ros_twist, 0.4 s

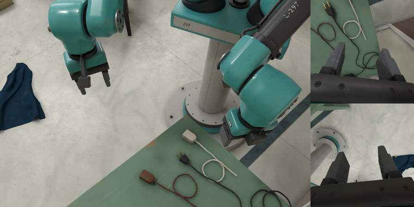R 708 -223 968, 6 14 -99, 73 -68 -5, 56. L 686 168 952, -8 -9 -99, -61 79 -3, 61. Camera 1079 133 1546, -53 -25 -81, -43 90 0

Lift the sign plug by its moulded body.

right_twist: {linear: {x: 0.082, y: 0.036, z: -0.060}, angular: {x: 0.09, y: -0.09, z: 0.65}}
right_gripper: {position: 0.056}
left_twist: {linear: {x: 0.050, y: -0.099, z: -0.091}, angular: {x: -0.06, y: 0.07, z: 0.52}}
left_gripper: {position: 0.061}
